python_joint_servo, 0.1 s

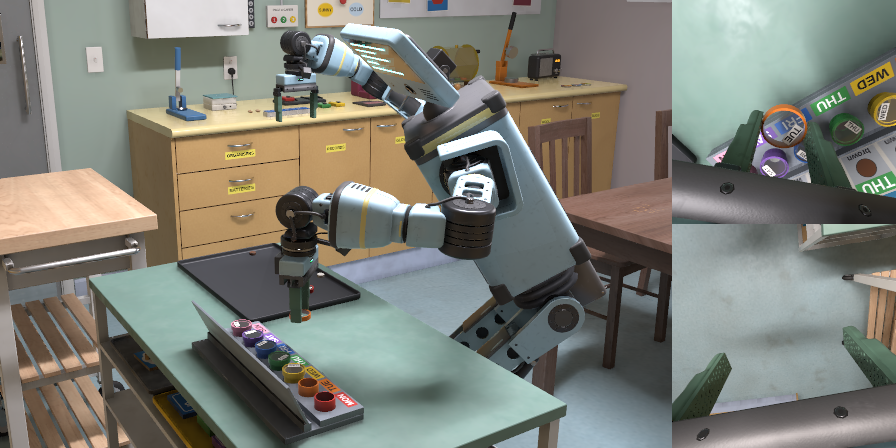R joints 156 49 -97 82 -70 111 -95, 524 -342 335, 1 0 -100, 76 65 1, 110. L joints 104 88 -68 101 90 -94 4, 424 541 99, 0 0 -100, 17 98 0, 41. Torso joints 336. Base. Camera 272 1922 702, 6 -95 -29, -100 -6 0
right.servo_j([2.720, 0.858, -1.687, 1.436, -1.222, 1.942, -1.649])
right.gripper.move(0.110)
left.servo_j([1.814, 1.530, -1.191, 1.770, 1.569, -1.637, 0.063])
left.gripper.move(0.041)
torso.move(0.336)
base.move(0.000, 0.000, 0.000)

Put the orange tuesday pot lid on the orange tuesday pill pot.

left.servo_j([1.785, 1.574, -1.180, 1.634, 1.567, -1.616, -0.115])
left.gripper.move(0.035)
